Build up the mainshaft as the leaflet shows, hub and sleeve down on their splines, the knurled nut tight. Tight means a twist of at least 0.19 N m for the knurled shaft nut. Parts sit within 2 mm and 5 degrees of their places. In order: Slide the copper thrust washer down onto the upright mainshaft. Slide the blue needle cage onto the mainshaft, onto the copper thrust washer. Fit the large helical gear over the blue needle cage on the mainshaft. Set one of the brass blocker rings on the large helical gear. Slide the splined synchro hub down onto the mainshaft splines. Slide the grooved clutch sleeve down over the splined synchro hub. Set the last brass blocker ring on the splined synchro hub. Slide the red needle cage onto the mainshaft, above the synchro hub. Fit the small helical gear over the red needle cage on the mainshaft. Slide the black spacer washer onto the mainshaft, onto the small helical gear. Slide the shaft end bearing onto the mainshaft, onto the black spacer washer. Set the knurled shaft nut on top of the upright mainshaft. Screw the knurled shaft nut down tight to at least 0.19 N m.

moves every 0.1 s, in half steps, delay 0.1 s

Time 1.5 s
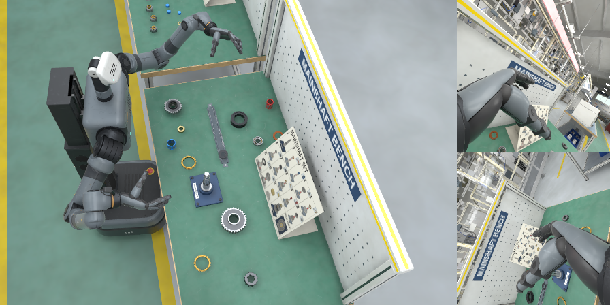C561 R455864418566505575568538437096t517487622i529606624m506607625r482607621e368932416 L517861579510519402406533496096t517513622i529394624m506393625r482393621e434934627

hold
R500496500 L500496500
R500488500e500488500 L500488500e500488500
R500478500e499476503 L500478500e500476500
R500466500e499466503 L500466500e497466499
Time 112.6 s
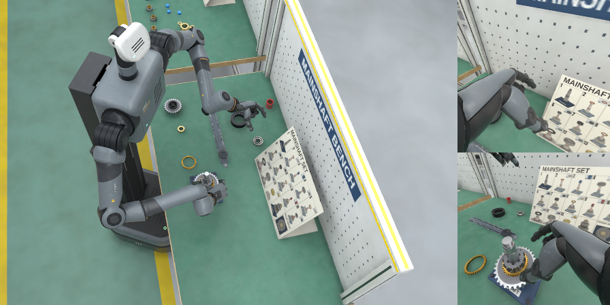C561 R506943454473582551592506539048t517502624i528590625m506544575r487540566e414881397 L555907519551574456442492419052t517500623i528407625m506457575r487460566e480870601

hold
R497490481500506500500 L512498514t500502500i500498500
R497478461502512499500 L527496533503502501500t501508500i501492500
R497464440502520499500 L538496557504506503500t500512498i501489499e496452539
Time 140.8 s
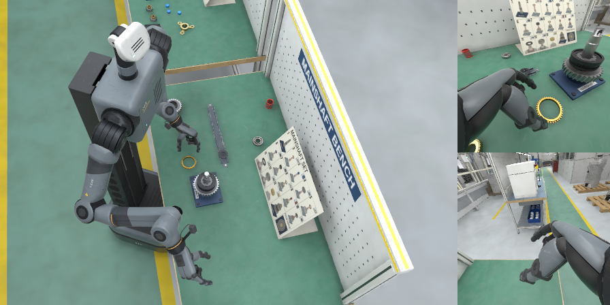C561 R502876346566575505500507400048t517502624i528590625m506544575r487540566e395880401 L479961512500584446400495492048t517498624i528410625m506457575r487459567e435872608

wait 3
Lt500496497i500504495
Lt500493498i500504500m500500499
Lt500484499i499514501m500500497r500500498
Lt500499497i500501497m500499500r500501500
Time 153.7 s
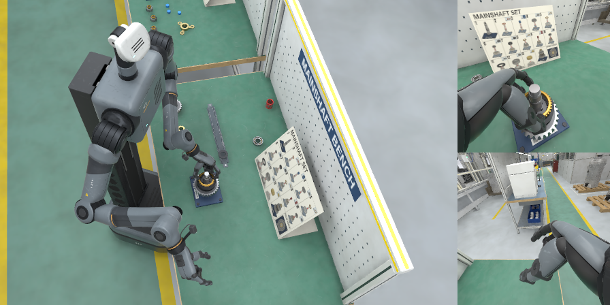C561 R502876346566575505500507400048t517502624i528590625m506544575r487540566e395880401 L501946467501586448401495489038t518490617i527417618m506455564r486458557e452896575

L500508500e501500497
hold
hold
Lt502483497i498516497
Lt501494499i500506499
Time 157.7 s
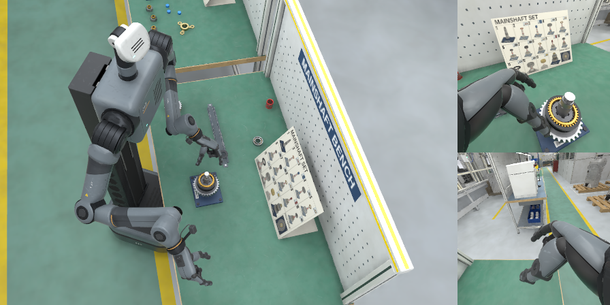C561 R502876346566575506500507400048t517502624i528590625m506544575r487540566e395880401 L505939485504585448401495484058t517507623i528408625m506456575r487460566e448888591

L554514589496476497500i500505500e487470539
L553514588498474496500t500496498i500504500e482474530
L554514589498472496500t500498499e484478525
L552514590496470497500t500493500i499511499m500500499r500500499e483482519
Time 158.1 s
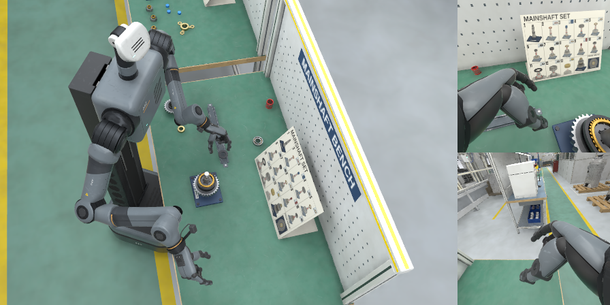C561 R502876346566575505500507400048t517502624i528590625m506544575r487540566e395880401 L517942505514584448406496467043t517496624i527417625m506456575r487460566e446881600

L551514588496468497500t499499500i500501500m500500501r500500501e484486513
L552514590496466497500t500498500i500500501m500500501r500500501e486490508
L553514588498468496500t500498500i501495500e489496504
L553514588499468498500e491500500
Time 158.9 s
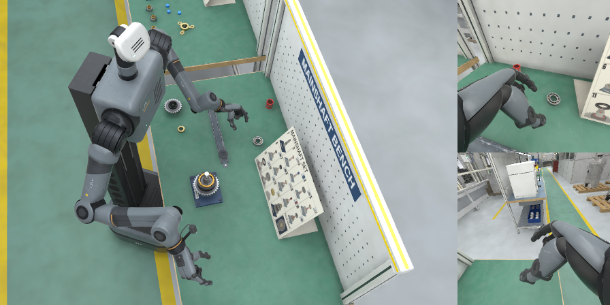C561 R502876346566575505500507400048t517502624i528590625m506544575r487540566e395880401 L541948545541580456432495427036t517490624i527418625m506456575r487460567e442878603

L553514588499468498500e511510492
L553514588497470499500e518510490
L554512587496472497500e513518482
L553512588498474496500e511524474
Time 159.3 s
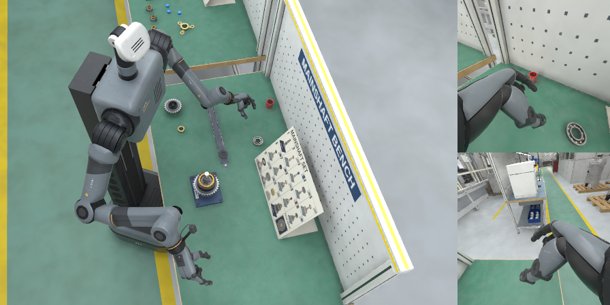C561 R502876346566575506500507400048t517502624i528590625m506544575r487540566e395880401 L553951565551578465451493413036t517490624i527418625m506456575r487460567e445879602

L553514588499474498500
L551512584499478498500
L549512576499482498500
L536508558500488500500e531500499
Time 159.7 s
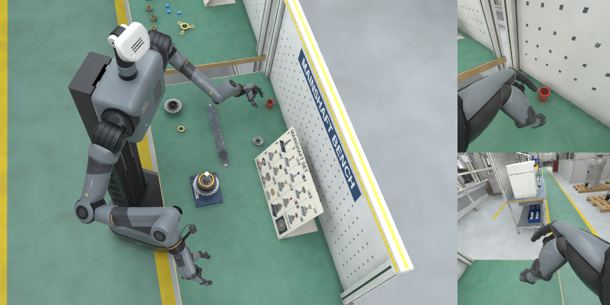C561 R502876346566575505500507400048t517502624i528590625m506544575r487540566e395880401 L565954584559577473468492406036t517490624i527418625m506456575r487460567e449883597

L524504539500492500500e524496503
L512502521
hold
hold
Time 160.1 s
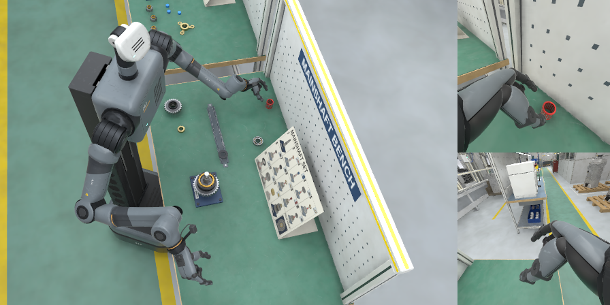C561 R502876346566575505500507400048t517502624i528590625m506544575r487540566e395880401 L571956594560576477474492404036t517490624i527418625m506456575r487460567e454883597

hold
hold
hold
hold
L517506493
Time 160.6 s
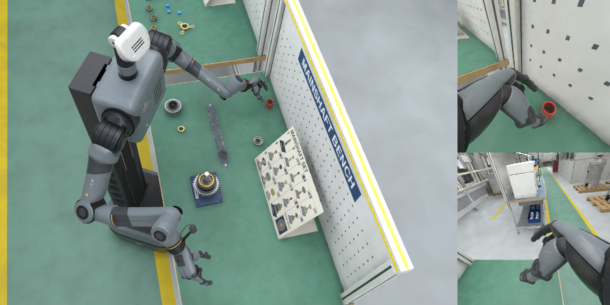C561 R502876346566575505500507400048t517502624i528590625m506544575r487540566e395880401 L571956594560576477474492404036t517490624i527418625m506456575r487460567e454883597

L534514483
L541530480
L539542483
L524544489
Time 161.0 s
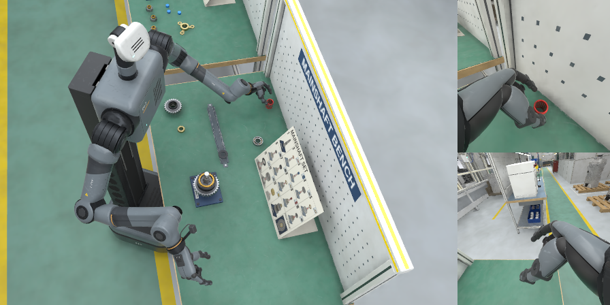C561 R502876346566575505500507400048t517502624i528590625m506544575r487540566e395880401 L578961591560576477474492404036t517490624i527418625m506456575r487460567e460886592

L507538496
L498528501e507512476
L498518501e504512477
L500510500
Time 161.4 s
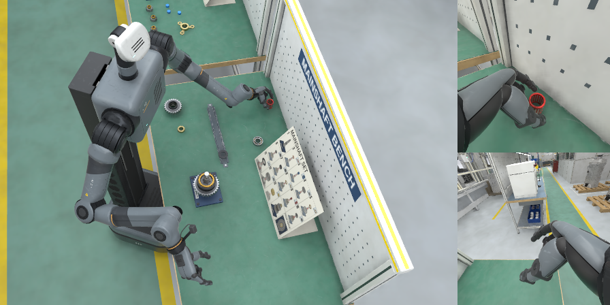C561 R502876346566575505500507400048t517502624i528590625m506544575r487540566e395880401 L580968590560576477474492404036t517490624i527418625m506456575r487460567e465889585

hold
L500500500
hold
L498500501
hold
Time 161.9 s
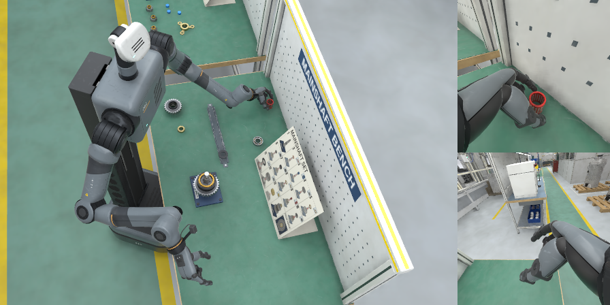C561 R502876346566575505500507400048t517502624i528590625m506544575r487540566e395880401 L580969590560576477474492404036t517490624i527418625m506456575r487460567e466890584

Lt500495500i500505500
hold
Li500505500
Lt500497500i500506500
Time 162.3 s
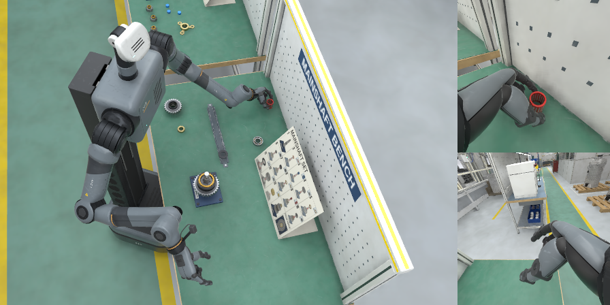C561 R502876346566575505500507400048t517502624i528590625m506544575r487540566e395880401 L580969590560576477474492404030t517486624i526422625m506456575r487460567e466890584

Lt500497500i500506500
Lt500497500i500506500
Lt500496500i500506500
Lt499496500i499506500
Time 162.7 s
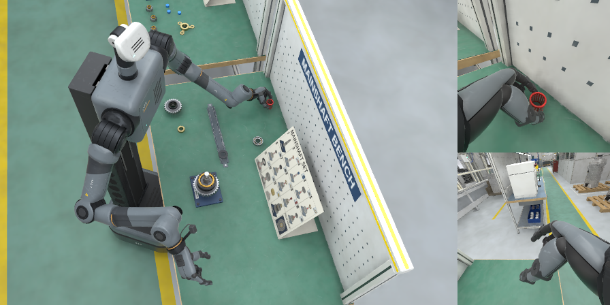C561 R502876346566575505500507400048t517502624i528590625m506544575r487540566e395880401 L580969590560576477474492404023t517482624i526429625m506456575r487460567e466890584

Lt500496500i500504500
Li499506498r500500499
Lt501489498i499513496m500500498r500500497
Lt502481496i499519494m500500497
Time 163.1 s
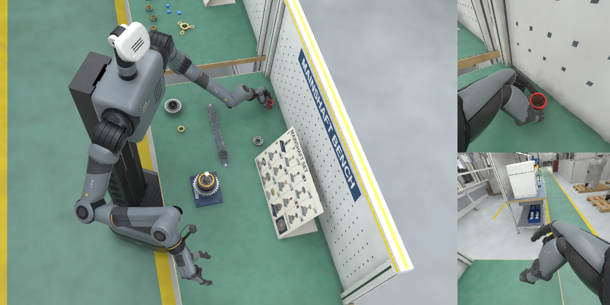C561 R502876346566575505500507400048t517502624i528590625m506544575r487540566e395880401 L580969590560576477474492404020t517481624i525432625m506456574r487460567e466890584

Lt502480495i498518494m500500497r500500497
Lt503479495i499520493m500500497r500500497
L500496500m500500497r500500497
L500486500m500500497r500500497
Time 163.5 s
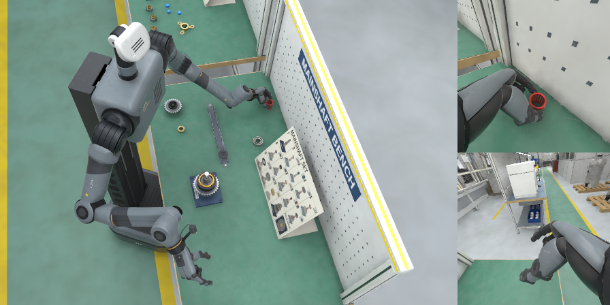C561 R502876346566575505500507400048t517502624i528590625m506544575r487540566e395880401 L580969590560576477474492404018t515480623i525433625m506456570r487460562e466890584

L500474500m500500497r500500497
L500470500
L500464500t505480496m500500497r500499497
L499458498
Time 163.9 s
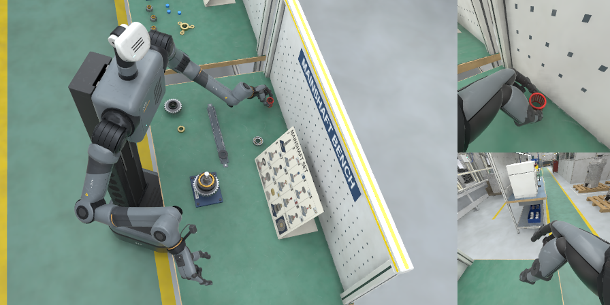C561 R502876346566575505500507400048t517502624i528590625m506544575r487540566e395880401 L580963590560576477474492404018t515479623i525433625m506456567r487460559e464889586

L491462487500504500500m500500497
L478472469500508500500m500499498r500499499
L463478449500512500500e464496517
L453476435500516500500e456494520
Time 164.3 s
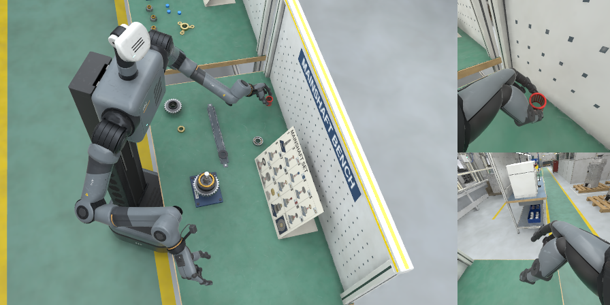C561 R502876346566575505500507400048t517502624i528590625m506544575r487540566e395880401 L576956585559577475470492405019t515480623i525433625m506455564r487458557e459888589

L447476429500520500500e453492519
L445476425500522500500e455488518
L446474427500526500500e460486519
L449476428497528499500e463484520
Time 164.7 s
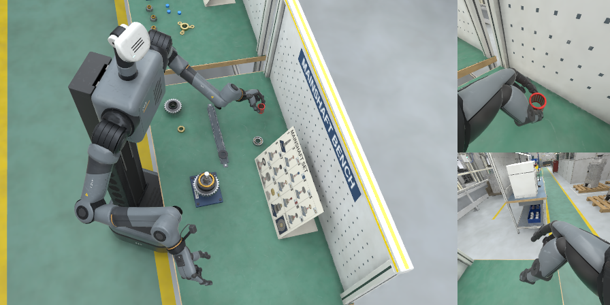C561 R502876346566575505500507400048t517502624i528590625m506544575r487540566e395880401 L565951569555577467456493411019t515480623i525433625m506455564r487458557e449886593

L448476426497530499500e468482520
L448474426500530500500e473482522
L448474426500532500500t505480495r500499500e480480522
L448476426498532501500e485480522
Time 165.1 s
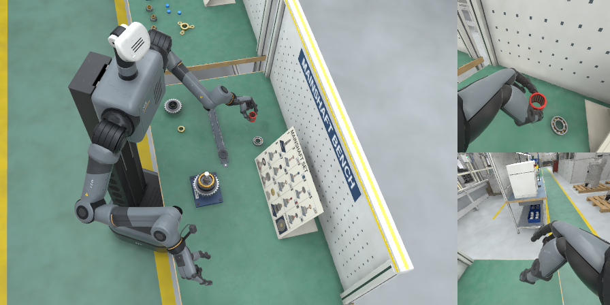C561 R502876346566575506500507400048t517502624i528590625m506544575r487540566e395880401 L553945552546577455437493423019t515480623i525433625m506455564r487458557e442883598

L448474426498534501500e489478522
L449474428500534500500e495480521
L448474426500534500500e502480520
L450476425498534501500e507484517
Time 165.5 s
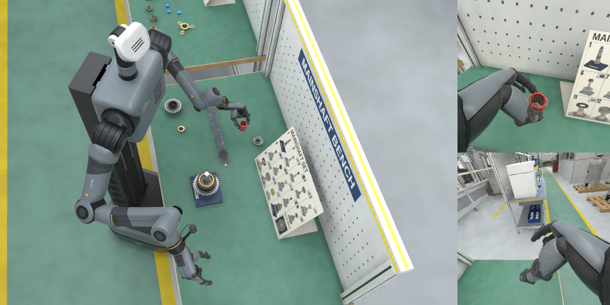C561 R502876346566575505500507400048t517502624i528590625m506544575r487540566e395880401 L541939535533577445420492441019t516480623i525433625m506455564r486457557e439878602

L451476427498534501500e511486517
L451474427500534500500e517488514
L450474425500532500500e521492509
L450474425498530501500e524496507
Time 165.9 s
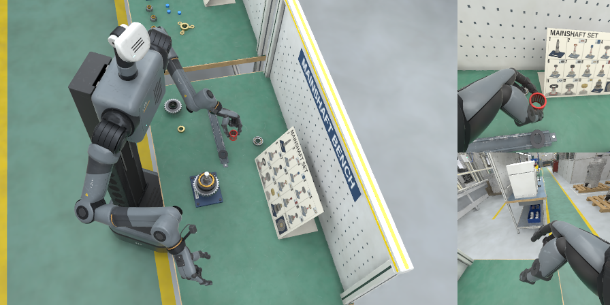C561 R502876346566575505500507400048t517502624i528590625m506544575r487540566e395880401 L529934518518577439407493463019t516480623i525433625m506455564r486457557e441875605

L450474425498530501500t505480495e527500503
L450474425498530501500e528504496
L449474423498528501500e529510491
L449474423500524500500e530516484
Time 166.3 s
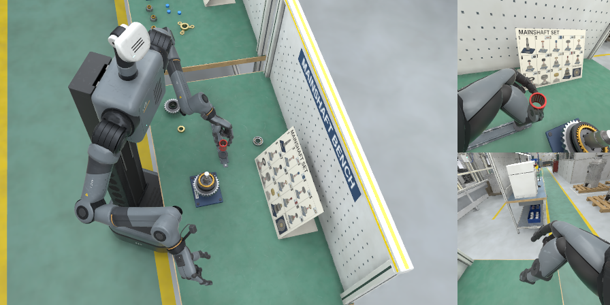C561 R502876346566575505500507400048t517502624i528590625m506544575r487540566e395880401 L518928501504577436402492484019t517480623i525433625m506455564r486457557e447876606

L449474423500522500500e529522477
L451474427498520501500e524524473
L457480439498516501500e519524472
L468484454500512500500
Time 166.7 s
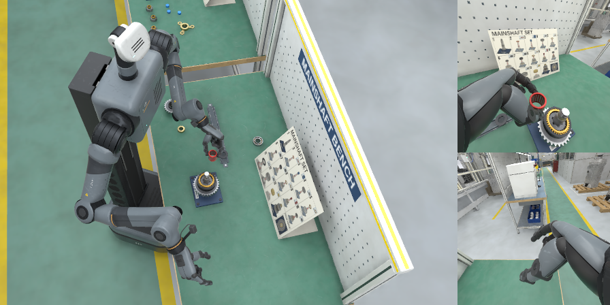C561 R502876346566575505500507400048t517502624i528590625m506544575r487540566e395880401 L506923485494577436400492500019t517480623i525433625m506455564r486457557e452881601

L480490472
hold
hold
hold
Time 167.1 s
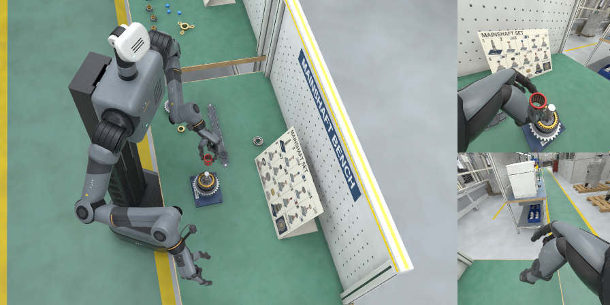C561 R502876346566575505500507400048t517502624i528590625m506544575r487540566e395880401 L503921479492577437400492504019t517480623i525433625m506455564r486457557e454884597

hold
hold
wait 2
L496498480
L494498460
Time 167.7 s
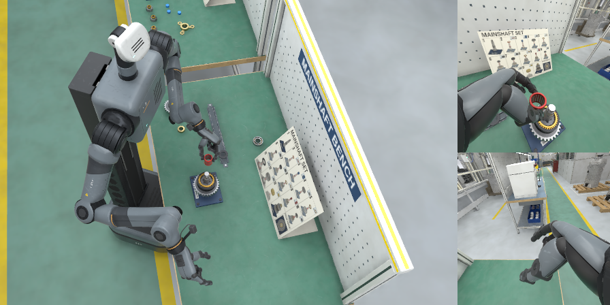C561 R502876346566575505500507400048t517502624i528590625m506544575r487540566e395880401 L503922479492577437400492504019t517480623i525433625m506455564r486457557e454884597

L495500453
L496504455e515522460
L495512466e511516471
L498524480e500510479
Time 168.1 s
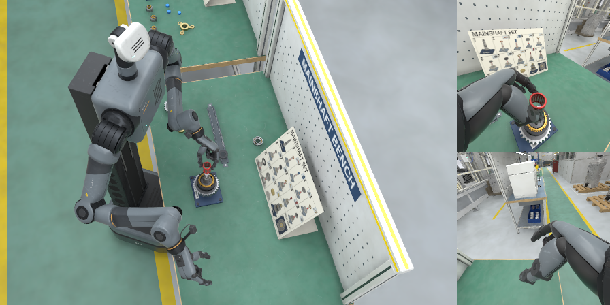C561 R502876346566575505500507400048t517502624i528590625m506544575r487540566e395880401 L502922469492577437400492504019t517480623i525433625m506455564r486457557e456889588

L498538492
L499546498
L498540501
L500528500
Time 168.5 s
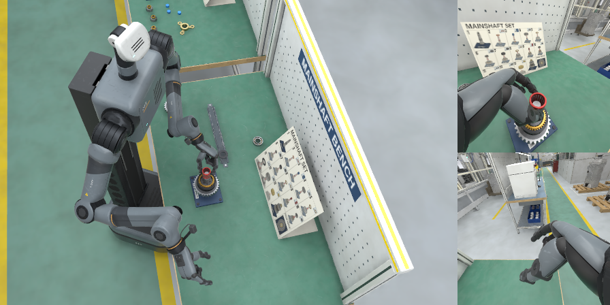C561 R502876346566575505500507400048t517502624i528590625m506544575r487540566e395880401 L501931467492577437400492504019t517480623i525433625m506455564r486457557e454891585

L500524500
L501528502
L499538503e501502497
L498542501e502504495
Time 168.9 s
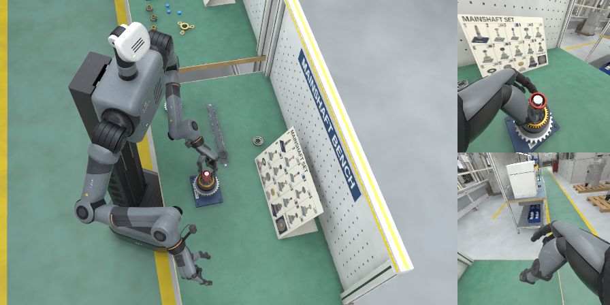C561 R502876346566575506500507400048t517502624i528590625m506544575r487540566e395880401 L501937467492577436400492504019t517480623i525433625m506455564r486457557e453891584

L498534501e496504493
L498522501e494502494
L498510501e498500496
Le499500498
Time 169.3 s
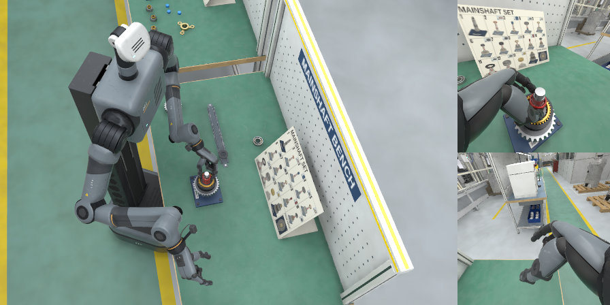C561 R502876346566575505500507400048t517502624i528590625m506544575r487540566e395880401 L502944467492577437400492504019t517480623i525433625m506455564r486457557e452892583

L498500501
hold
Lt503485497i498516495
Lt501495499i499505499
Lt500501500i500499500
Lt500501500i500499500
Lt500502500i500499500
Lt500503500i500499500
Lt500505500i500494500m500500502r500501501
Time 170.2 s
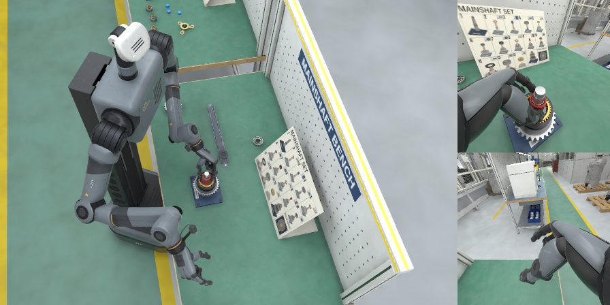C561 R502876346566575505500507400048t517502624i528590625m506544575r487540566e395880401 L501944467492577436400492504022t517481623i526430625m506455564r486457557e452892583

Lt500506500i501490499m500501505r500501505
Lt500503500i501493499m500502507r500503507
Li500497500m500501507r500502507
L500498500m500500506r500501505
